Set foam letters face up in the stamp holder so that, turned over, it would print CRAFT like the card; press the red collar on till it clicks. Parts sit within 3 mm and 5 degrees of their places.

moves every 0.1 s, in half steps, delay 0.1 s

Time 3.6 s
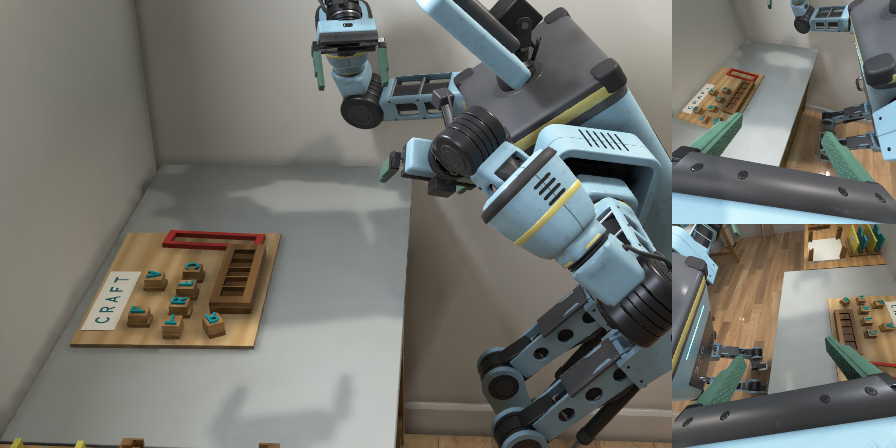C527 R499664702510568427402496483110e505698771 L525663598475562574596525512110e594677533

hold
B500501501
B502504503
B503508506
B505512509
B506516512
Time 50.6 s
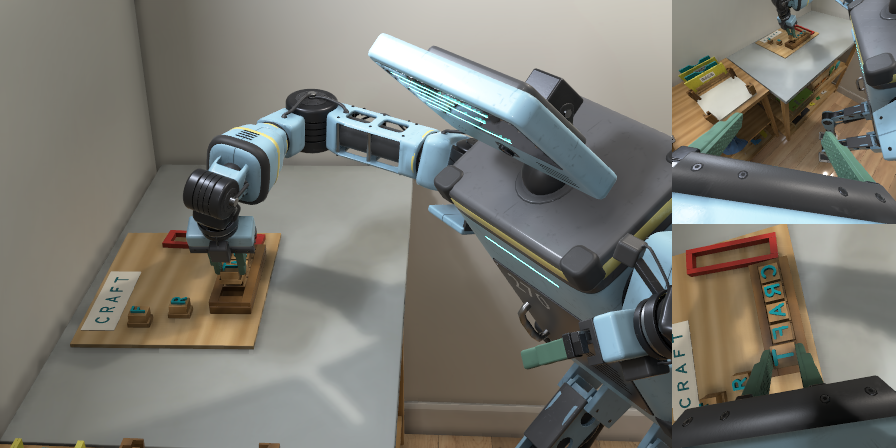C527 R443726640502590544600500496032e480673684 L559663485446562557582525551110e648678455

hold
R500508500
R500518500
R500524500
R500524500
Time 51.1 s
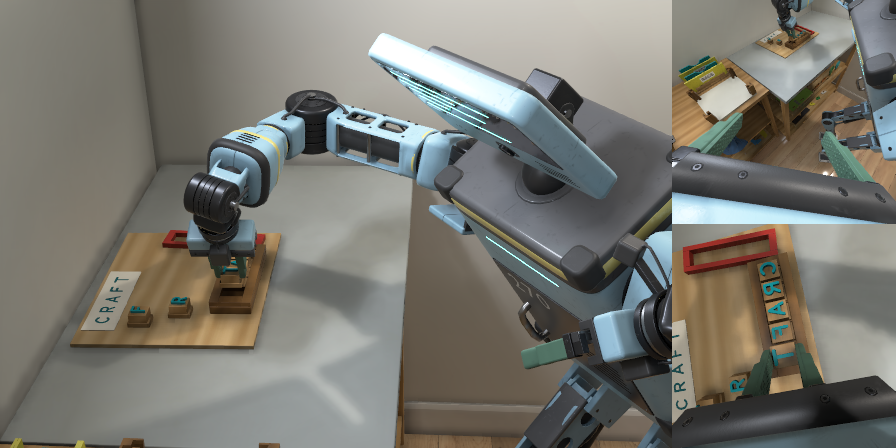C527 R443728640502590544600500496032e479673684 L559663485446562557582525551110e648678455

R500522500
R500520500
R500518500
R500514500
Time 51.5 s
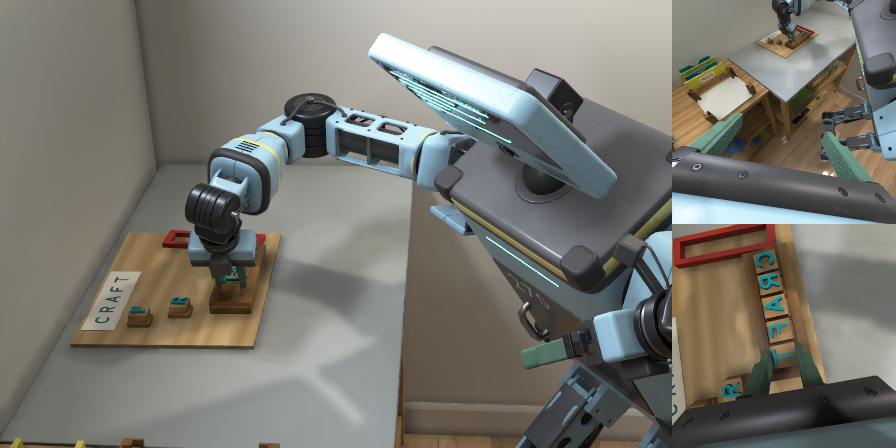C527 R443733640502590544600500496032e479675683 L559663485446562557582525551110e648678455

R500508500
hold
hold
R500502500499500498516
hold
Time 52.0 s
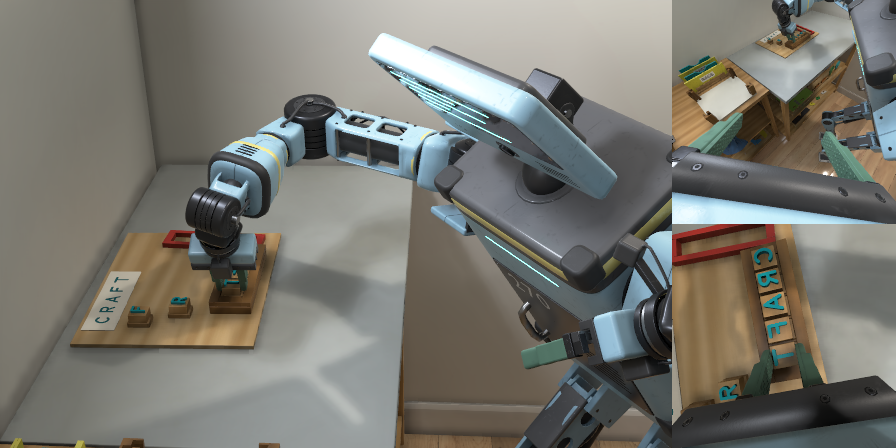C527 R443734640502590544600500496036e479676683 L559663485446562557582525551110e648678455

R500502500500500500500
hold
R500486503
R498466507
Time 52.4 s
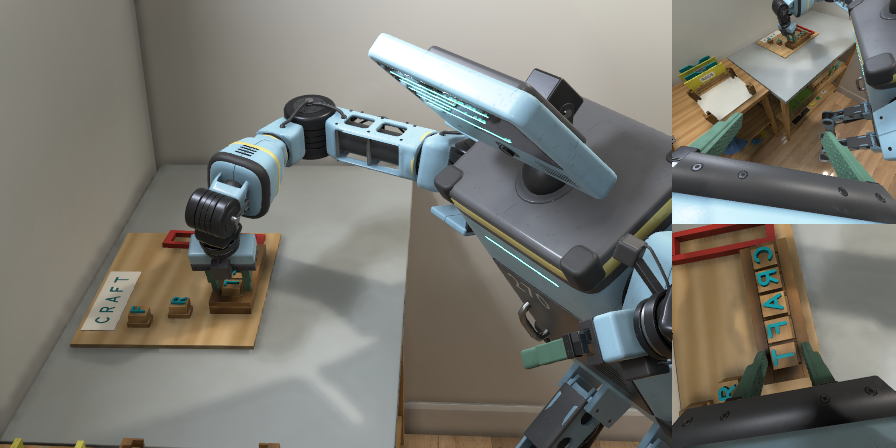C527 R443734640502590544600500496048e479676684 L559663485446562557582525551110e648678455

R492460526500488500500
R487472551500472500500
R480486566500458500500
R480496566500450500500
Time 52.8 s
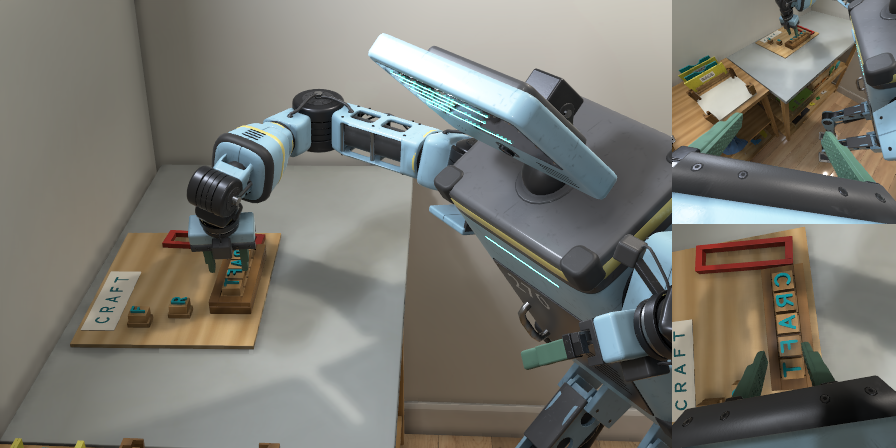C527 R440727648496590543600500510048e482675688 L559663485446562557582525551110e648678455

R481500563500448500526
R482500562500446503500
R482502562500446503500
R482502562500446500500
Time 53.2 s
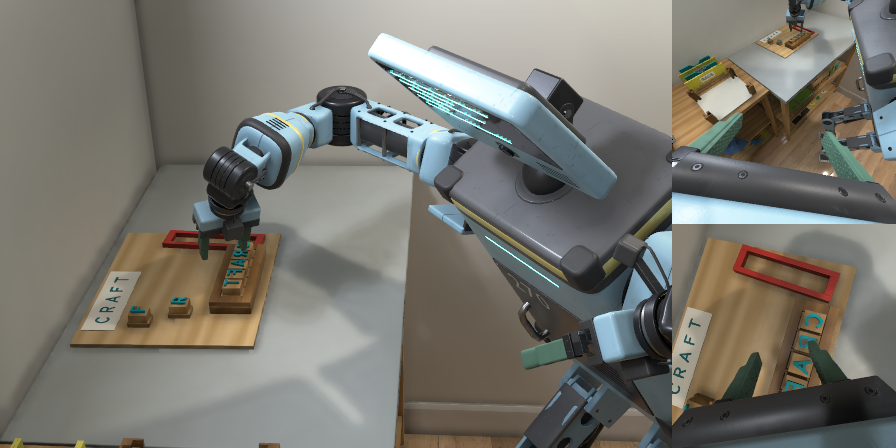C527 R436728663478590537585500552074e496679704 L559663485446562557582525551110e648678455

R480500562502446499500
R481500560501446502500
R482502562500448500500
R482500562500448500500e559520530
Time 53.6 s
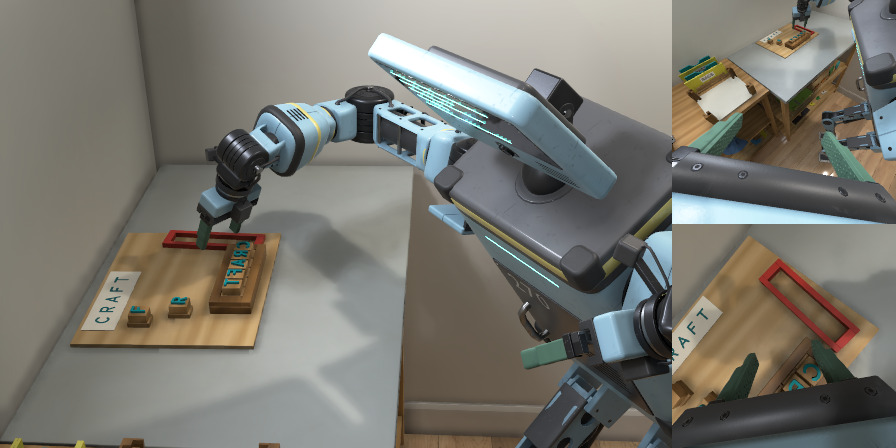C527 R432728675467590527562499579074e506681711 L559663485446562557582525551110e648678455

R481500560501446502500e555522525
R483502559501446502500e550518522
R483508559500454500500e537512515
R483516559500466500500e525512509
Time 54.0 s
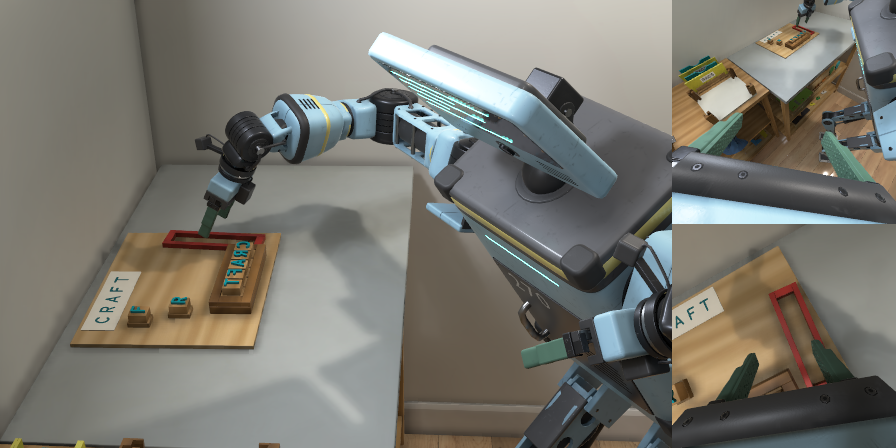C527 R428728688459590512527499596074e518685717 L559663485446562557582525551110e648678455

R487520545501478502500
R494518522
R499512506
R500504500500500500500
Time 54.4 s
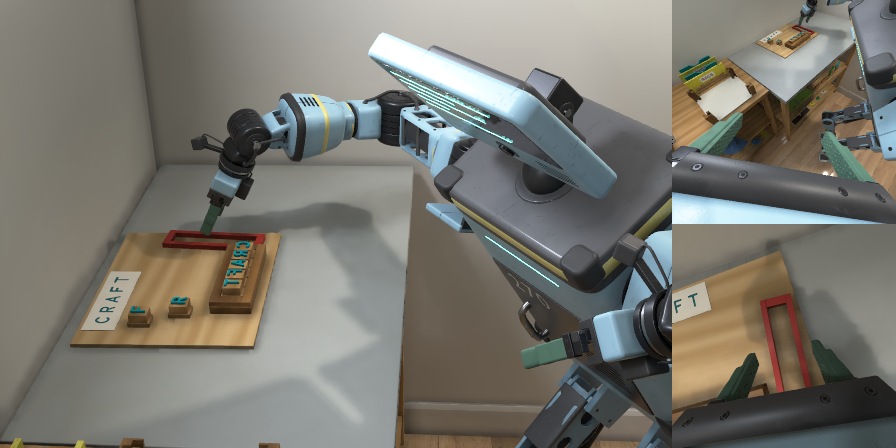C527 R426732695458590507514499599074e522687718 L559663485446562557582525551110e648678455

hold
R500500500
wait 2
R500516500
R499532498
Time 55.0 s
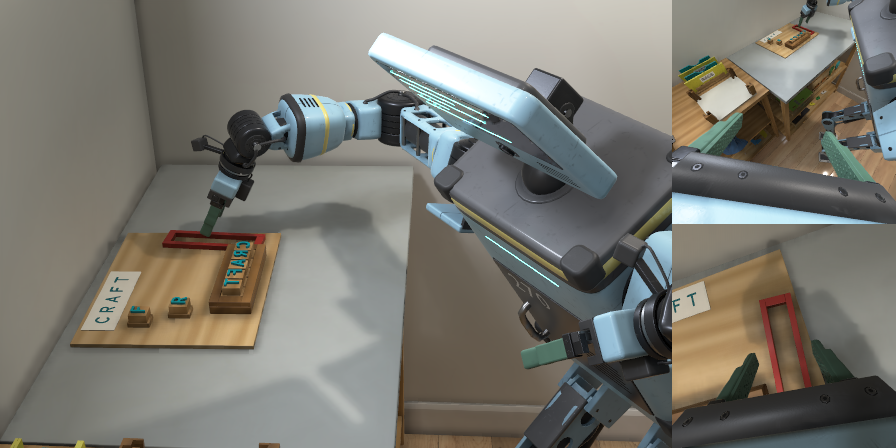C527 R426734695458590506514499599074e522687718 L559663485446562557582525551110e648678455

R497538500
R498536501
R501526502
R500514500
